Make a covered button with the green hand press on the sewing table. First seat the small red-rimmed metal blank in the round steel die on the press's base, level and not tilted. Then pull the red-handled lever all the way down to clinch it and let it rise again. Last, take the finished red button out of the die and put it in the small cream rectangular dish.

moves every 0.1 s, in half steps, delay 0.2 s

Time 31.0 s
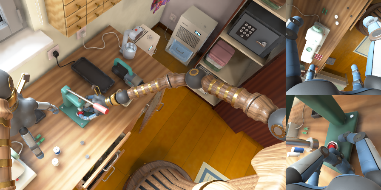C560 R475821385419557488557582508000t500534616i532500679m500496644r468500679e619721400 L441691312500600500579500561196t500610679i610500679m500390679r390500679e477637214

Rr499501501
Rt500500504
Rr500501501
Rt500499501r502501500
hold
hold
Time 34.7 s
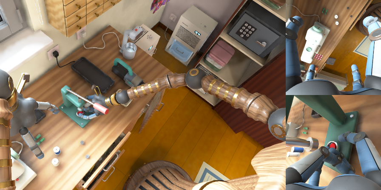C560 R475822385419557488557582508000t500534616i532500679m500496644r473499680e619721400 L441691312500600500579500561196t500610679i610500679m500390679r390500679e477637214

Rt500500503r502501500
hold
Rt500500504
R502494502
R503492504t500499501
R503490505
R503490505
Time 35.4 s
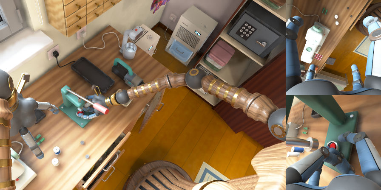C560 R475821386419557488557582508000t500535617i532500679m500497644r474499681e619721400 L441691312500600500579500561196t500610679i610500679m500390679r390500679e477637214

R503490505
R503490505t500499502r503501500
R501490506t500500503
R501490504
R501490504t500500504
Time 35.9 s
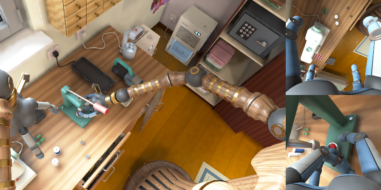C560 R475819387419558488557582508000t500534616i532500679m500496643r474500681e619719402 L441691312500600500579500561196t500610679i610500679m500390679r390500679e477637214

R503492505
R503492505t500499501
R502492508
R502494508
R502494508
